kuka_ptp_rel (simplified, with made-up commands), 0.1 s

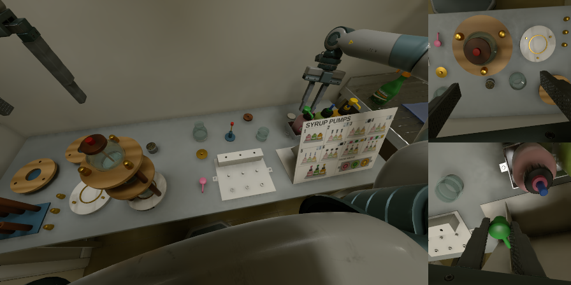R joints 102 69 -112 81 -71 95 40, 510 -554 1016, -30 18 -94, -50 -87 -1, 32. L joints 131 51 -100 118 -57 98 -113, 454 257 1281, 0 0 -100, 0 100 0, 128. Torso joints 774. Base. Head -15 55. Camera 124 -20 1488, 55 -15 -82, -26 -97 0

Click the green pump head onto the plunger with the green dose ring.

R: PTP_REL {A1 -0.06, A2 -0.30, A3 0.38, A4 -4.65, A5 -0.40, A6 1.59, A7 -3.36}
R: GRIP(22.6)
